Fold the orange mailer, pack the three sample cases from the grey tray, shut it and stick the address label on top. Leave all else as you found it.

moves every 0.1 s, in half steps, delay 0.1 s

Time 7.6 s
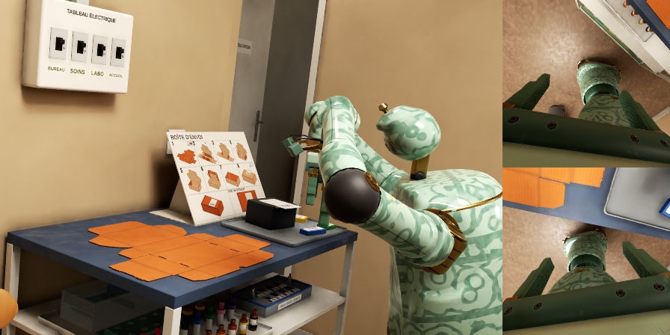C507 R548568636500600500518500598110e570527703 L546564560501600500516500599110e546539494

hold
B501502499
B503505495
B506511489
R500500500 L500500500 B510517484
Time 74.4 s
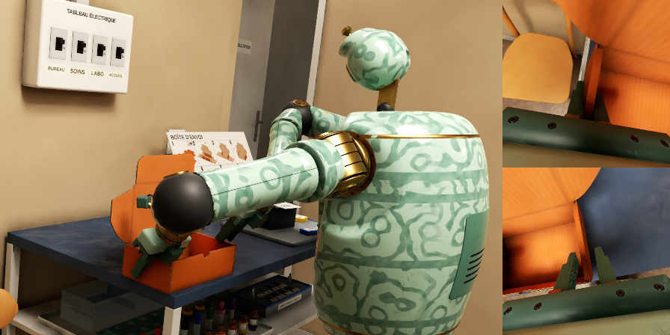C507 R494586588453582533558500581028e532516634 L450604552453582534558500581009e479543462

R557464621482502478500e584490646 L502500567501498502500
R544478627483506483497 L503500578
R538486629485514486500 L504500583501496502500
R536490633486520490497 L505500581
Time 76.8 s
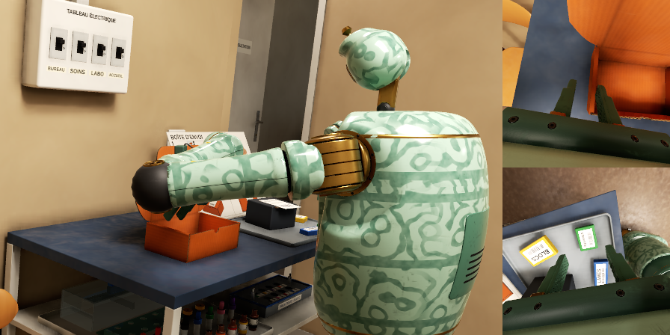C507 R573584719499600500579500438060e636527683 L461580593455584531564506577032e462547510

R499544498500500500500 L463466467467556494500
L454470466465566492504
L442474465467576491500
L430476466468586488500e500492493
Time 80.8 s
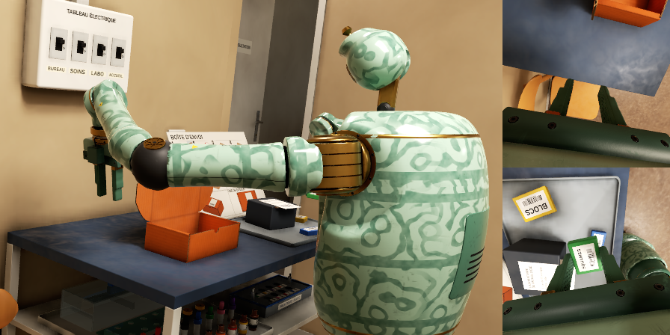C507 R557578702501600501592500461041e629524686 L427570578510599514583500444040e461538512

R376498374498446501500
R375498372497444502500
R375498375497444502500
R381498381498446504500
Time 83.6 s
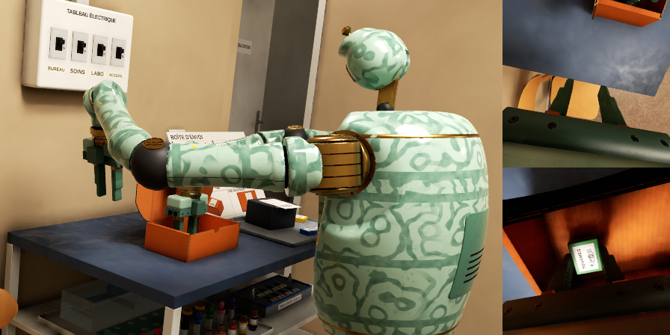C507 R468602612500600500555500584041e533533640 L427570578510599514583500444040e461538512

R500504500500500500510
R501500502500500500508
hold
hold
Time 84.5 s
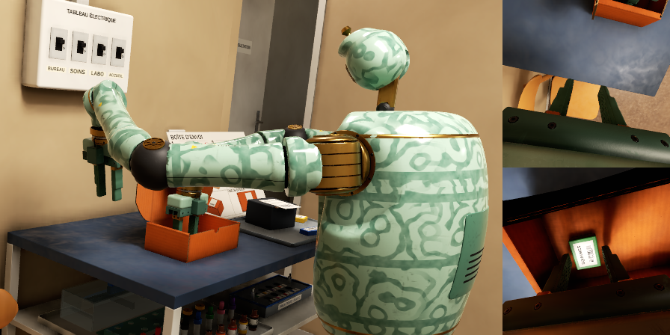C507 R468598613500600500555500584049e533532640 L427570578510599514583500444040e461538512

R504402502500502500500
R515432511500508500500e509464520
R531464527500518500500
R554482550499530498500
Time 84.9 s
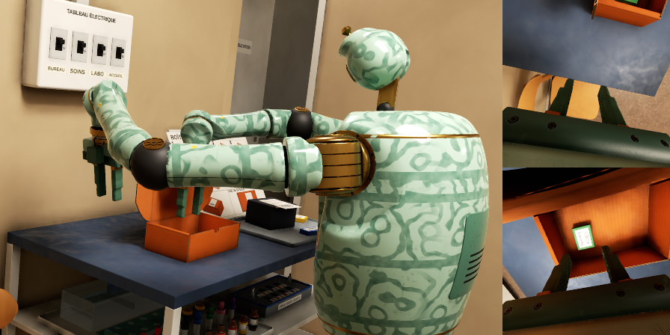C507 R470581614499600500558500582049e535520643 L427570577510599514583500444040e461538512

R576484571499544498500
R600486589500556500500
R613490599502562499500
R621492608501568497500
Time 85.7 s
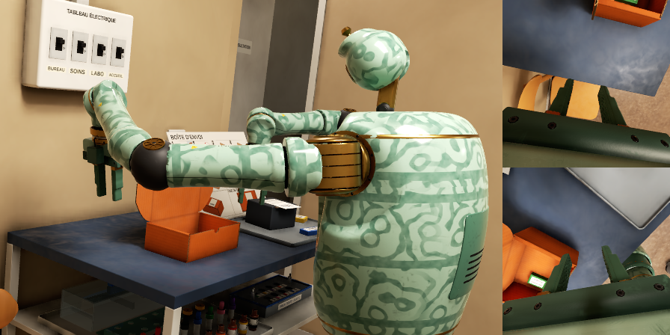C507 R511577652498600500599502513049e573518682 L427570578510599514583500444040e460538512

R616500600501564497500
R619502605501566497500
R625504610501568497500
R623504607501568497500
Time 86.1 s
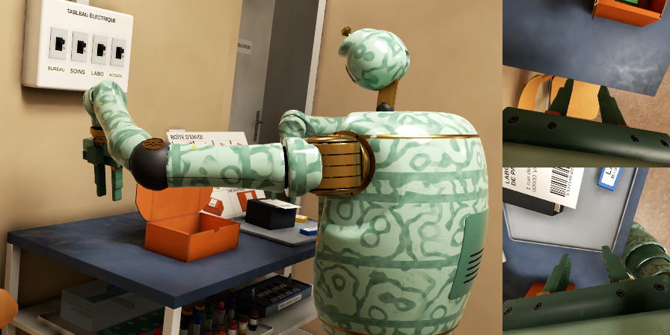C507 R535577673499600500594501467049e602520689 L427570578510599514583500444040e460538512

R613506599501564497500
R592508580501552497500
R567514558501536497500
R538530534501520497500
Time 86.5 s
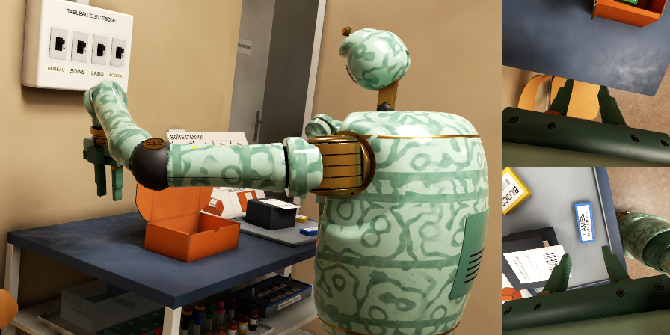C507 R556579692499600500573500432049e627525687 L427570578510599514583500444040e460538512

R516548513502508499500
R504562502
R502562499
R502542499
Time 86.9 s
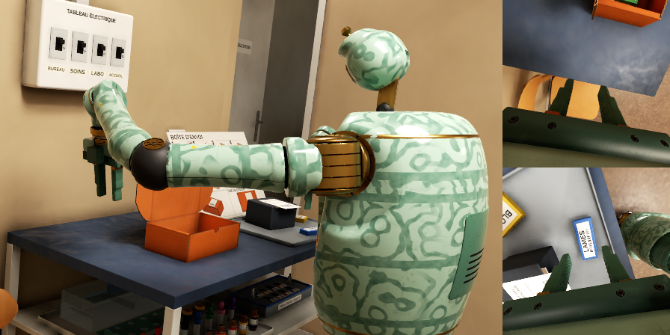C507 R559589695500600500569500428049e631528685 L427570578510599514583500444040e460538512

hold
hold
hold
hold
R501526502
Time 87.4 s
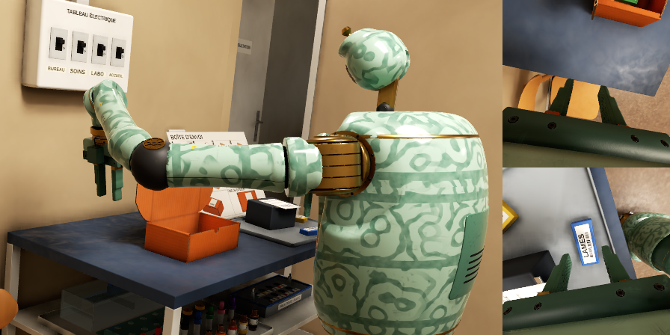C507 R559593695500600500569500428049e630529686 L427570578510599514583500444040e460538512

R502552503
R503556501
R502542499500500500480
R502522499
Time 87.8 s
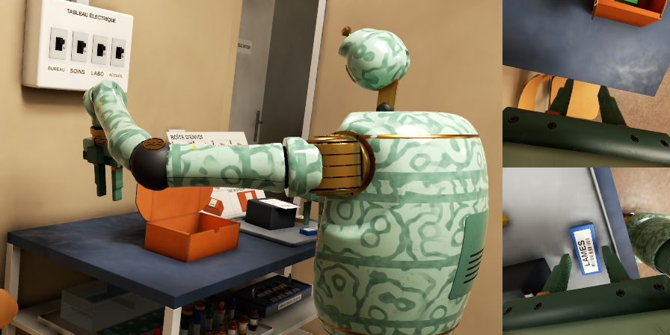C507 R560601695500600500569500428049e629530686 L427570578510599514583500444040e460538512

R503506498
hold
hold
R503504498500500500492
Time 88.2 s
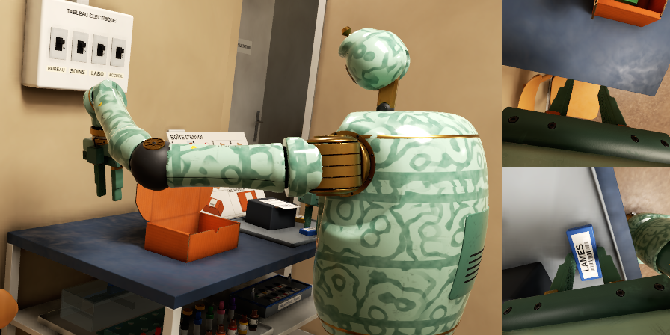C507 R560603695500600500569500428035e629531686 L427570578510599514583500444040e460538512

hold
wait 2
R502470499
R502432499
R500388500
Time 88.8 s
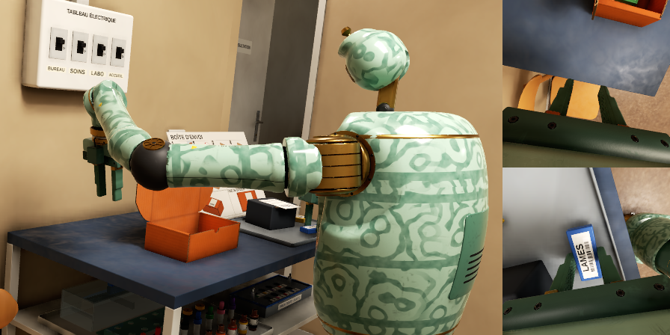C507 R560599695500600500569501428035e630531686 L427570578510599514583500444040e460538512

R499372498
R489404491499494498500e491474504
R472452481499484498500e474480508
R443484459499464498500e445480516
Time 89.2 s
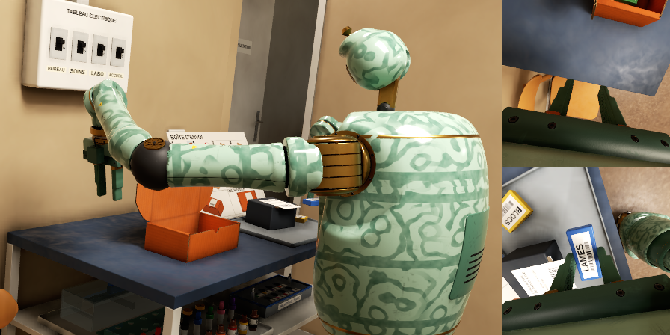C507 R558579694499600500571500430035e631526685 L427570578509599514583500444040e460538512

R413492438500446500500
R387494418500428500500
R373496405498418501500
R367498403498416501500
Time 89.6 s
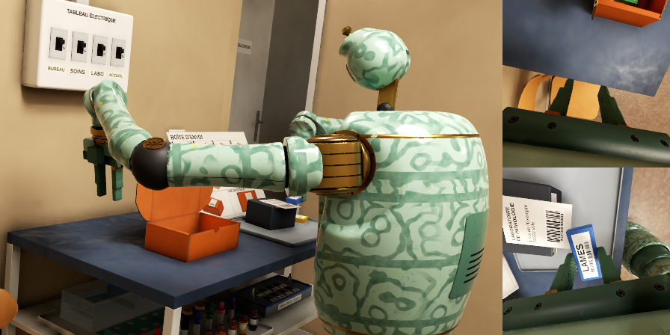C507 R539577680501600501594499465035e614522689 L427570578509599514583500444040e461538512

R367498403498416501500
R378500409499422503500
R387502415498428504500
R394504420498430504500
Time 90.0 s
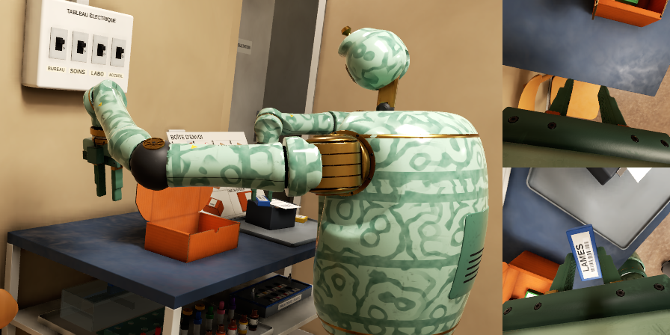C507 R513577661501600501598499522035e584519686 L427570578510599514583500444040e461538512

R395508422498432501500
R393512423498432501500
R397516425499434503500
R410514433499442503500
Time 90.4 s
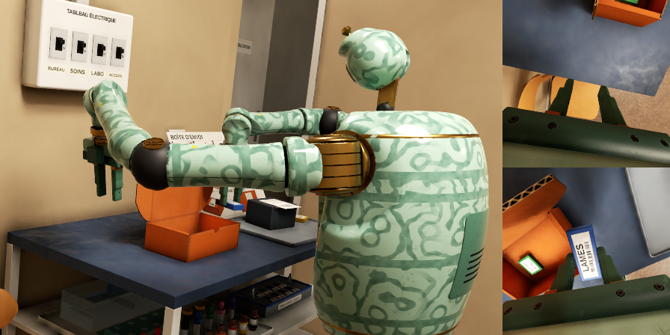C507 R491579645501600500576499566035e560518674 L427570578510599514583500444040e461538512

R429512447499454503500
R458506471499474503500
hold
R498498501501498502500
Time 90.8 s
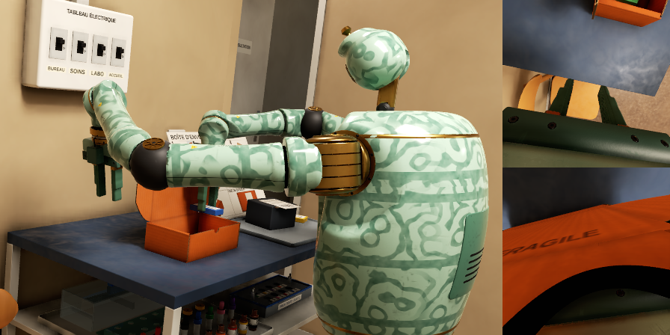C507 R479582636500600500555500583035e546519661 L427570577510599514583500444040e461538512

R503498501
R502506499
R500540500
R503578501
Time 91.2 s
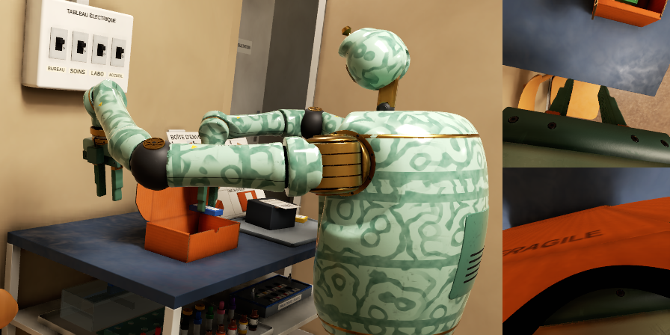C507 R479583636500600500555500584035e546520661 L427570578510599514583500444040e461538512

R503592501
R502582499
R501558497
R502536499
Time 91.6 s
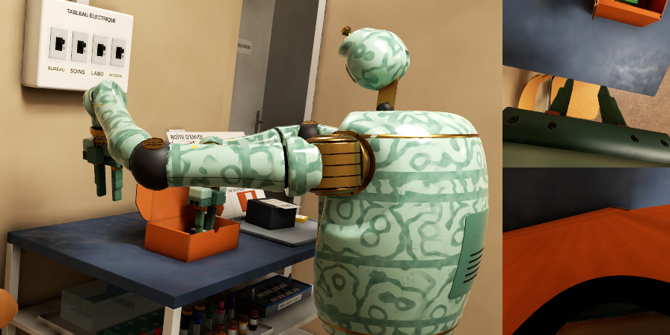C507 R479600636500600500555500584035e545529661 L427570578510599514583500444040e461538512

R501516502
R501504502500500500510
R503504501500500500508
hold
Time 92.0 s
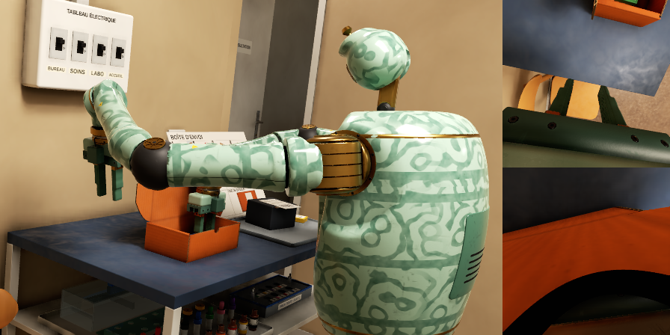C507 R479604636500600500555500584045e544532660 L427570578510599514583500444040e461538512

R500498500
hold
hold
hold
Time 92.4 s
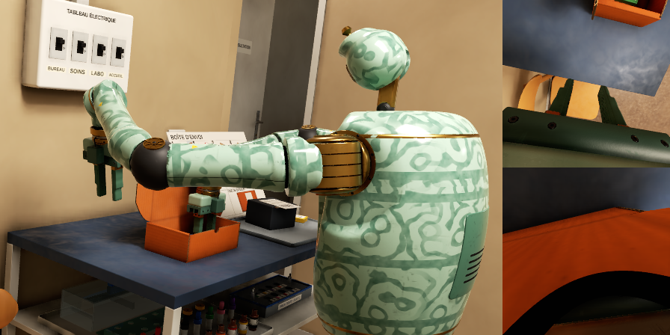C507 R479604636500600500555500584043e544532660 L427570578510599514583500444040e461538512

R500456500
R500412500
R500392500
R505400504500502500503
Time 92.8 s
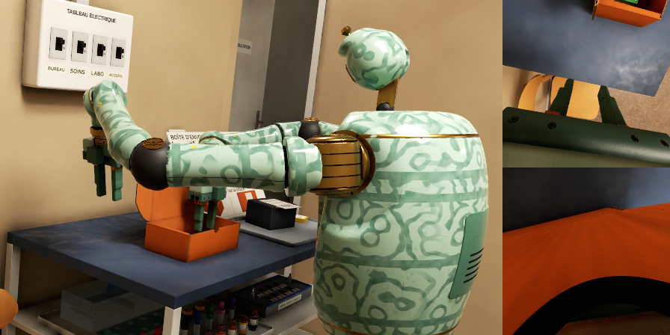C507 R479592636500600500555500584043e545527661 L427570578510599514583500444040e461538512

R519428521500510500500
R538458544500518500510
R565478579499530498500
R586482606499542498507e592498577
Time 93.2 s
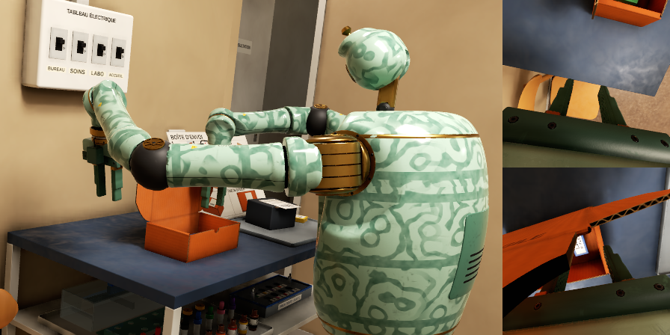C507 R484579642499600500562500578053e550518665 L427570578510599514583500444040e461538512

R598488620500550500500e610500577
R601492625502550499506e614502567
R595494624501548497500e606500551
R590498620501548497507
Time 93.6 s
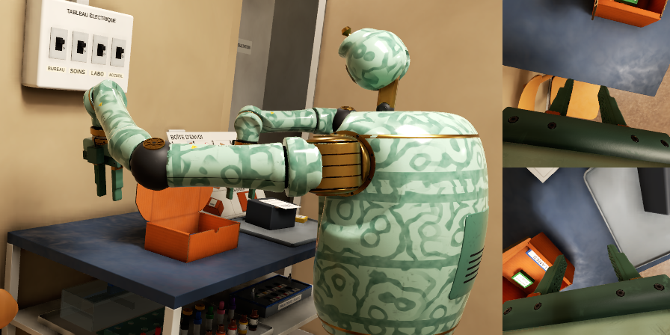C507 R503577667499600500585501553066e571517681 L427570578510599514583500444040e460538512

R588500624501550497500
R592502633502552499507
R595502641502552499500
R595502641502554499507
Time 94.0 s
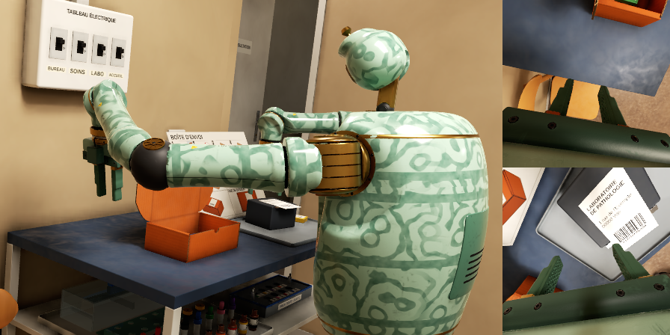C507 R522577693499600500598501520080e591518688 L427570578510599514583500444040e460538512

R591504634502552499500
R586504630502550499504
R576504617502544499500
R565506601502538499503
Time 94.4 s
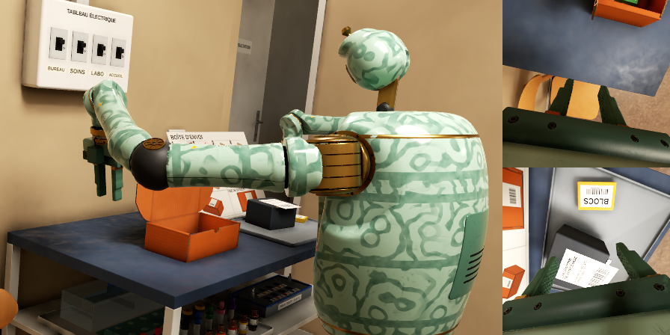C507 R539578721499600499599501484091e604520689 L427570578510599514583500444040e460538512

R551506577502528499500
R535510554502520499500
R518526529
R507546510502504499500
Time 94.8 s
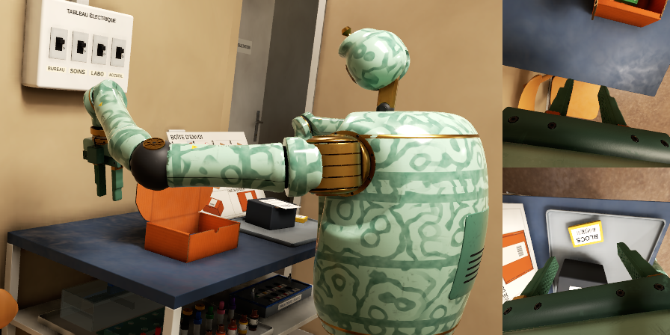C507 R549580735499600499594500465094e605522689 L427570578510599514583500444040e460538512

R501560502
R502562499
R502542499
hold
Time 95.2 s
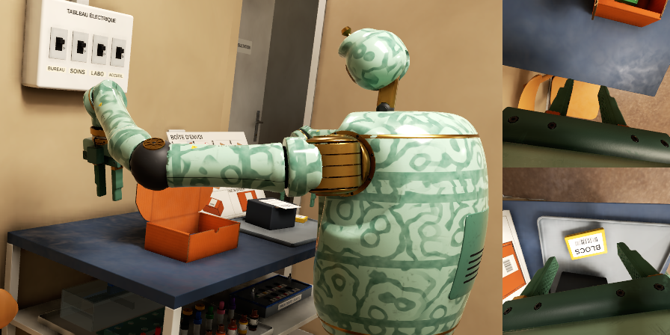C507 R549592736500600500594500465094e603527690 L427570578510599514583500444040e460538512

hold
hold
hold
R499528498
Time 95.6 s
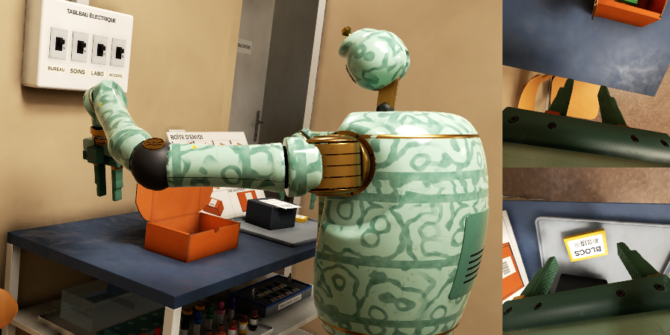C507 R549593736500600500594500465094e603527690 L427570578510599514583500444040e460538512

R499554496
R501556497
R501540497
R501520497
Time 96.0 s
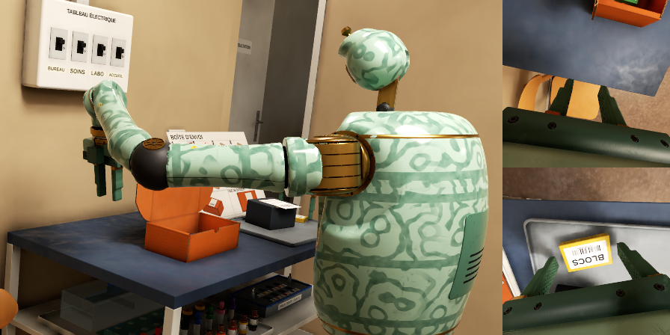C507 R549602736500600500594500465094e602531690 L427570578510599514583500444040e460538512

R502506499
hold
R500500500500500500475
hold
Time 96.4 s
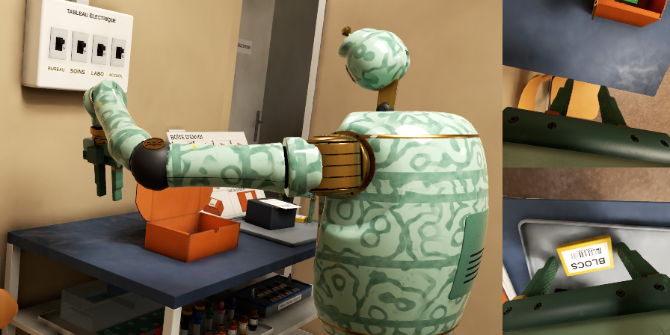C507 R549604736500600500594500465089e602532690 L427570578510599514583500444040e460538512

R500498500
hold
R502498499500500500493
hold
R502498499500500500504
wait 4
R500464500
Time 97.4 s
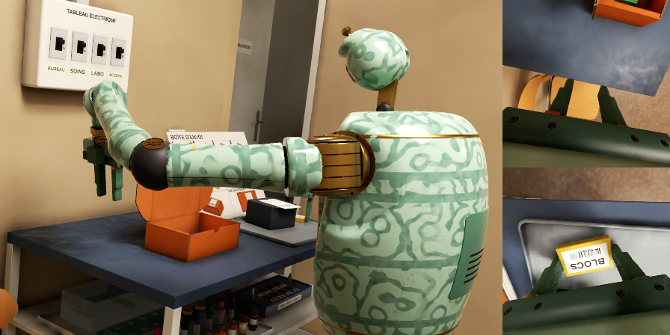C507 R549604735500600500594500465074e602532690 L427570578510599514583500444040e460538512

R500424500
R500382500
R499370498500500500500
R492406488
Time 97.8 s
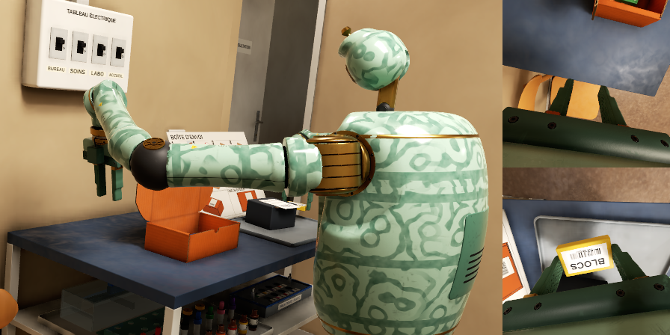C507 R549590736500600500594500465074e604526690 L427570578510599514583500444040e460538512

R485458474
R467490450499504498500
R449496423500506500500
R431494394500506500500
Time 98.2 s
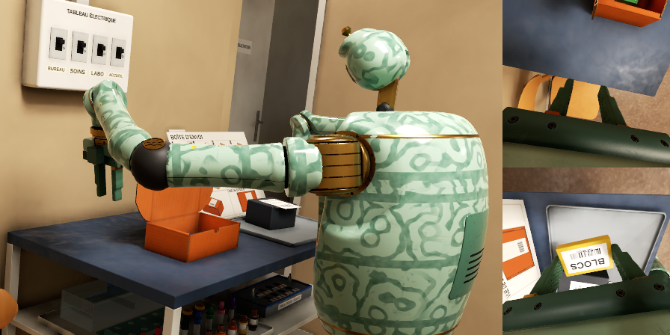C507 R545578730500600500593500464074e605521689 L427570578510599514583500444040e460538512

R421494375498506501500
R410498363498508501500
R403498353498508501500
R401498347498508501500e419494488
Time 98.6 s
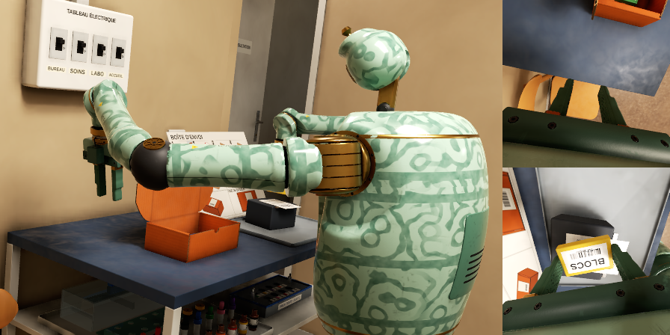C507 R530577706500600501591500459074e599521689 L427570578510599514583500444040e460538512

R403498350498508501500e409492481
R409500359498508501500
R413500368498506501500
R418502379498506501500
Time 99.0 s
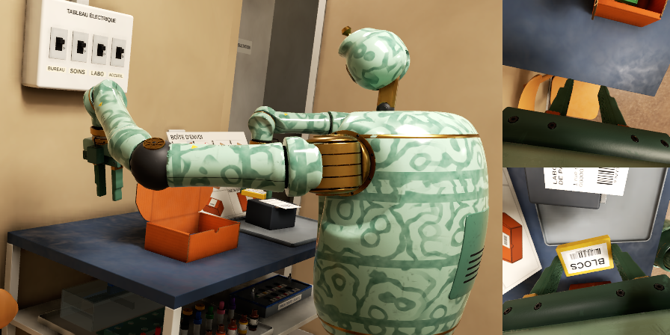C507 R510577676501600501589500454074e581519685 L427570578510599514583500444040e461538512

R421504382499506503500
R424508383499506503500
R422510384498506501500
R422512388498506501500
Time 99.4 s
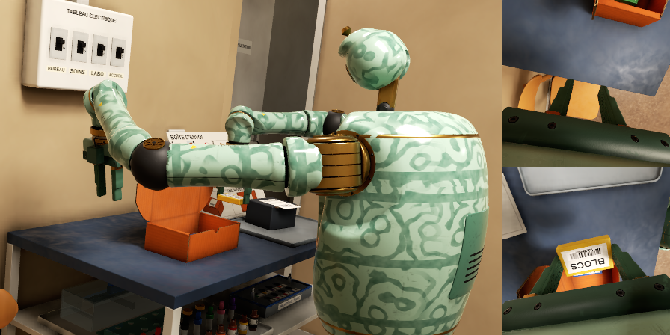C507 R494578652501600501587500450074e561520675 L427570578510599514583500444040e461538512

R425514389499506503500
R435514399499506503500
R447510420
R468506454499502503500
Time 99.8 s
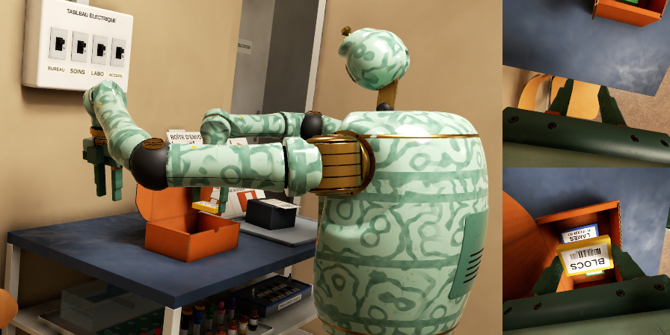C507 R479581630501600500584500446074e544523659 L427570578510599514583500444040e461538512

R489502484
hold
hold
R501542497
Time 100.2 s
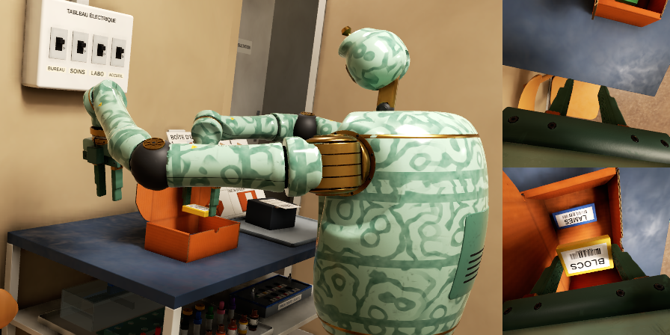C507 R475582624499600500584501445074e540523654 L427570578510599514583500444040e461538512

R501582497
R502596499
R501578502e499556496
R503558501
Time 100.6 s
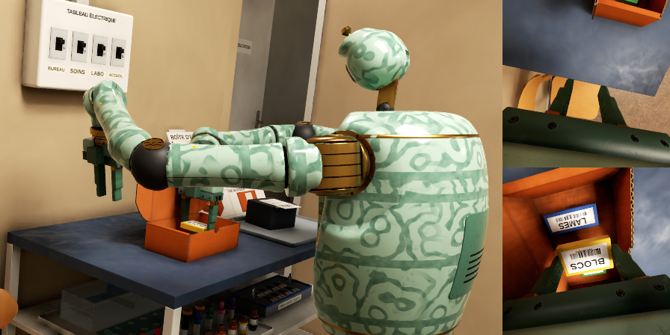C507 R475595624500600500584500446074e540531654 L427570578510599514583500444040e461538512

R502536499
R502518499
R502504499500500500510
R502498499500500500509
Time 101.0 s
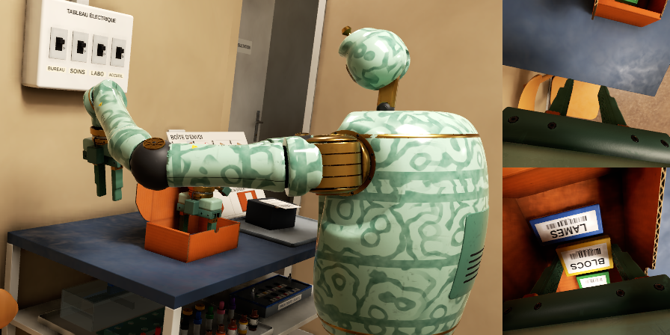C507 R475604624500600500584500445074e540538653 L427570578510599514583500444040e461538512

hold
hold
hold
hold
R500460500
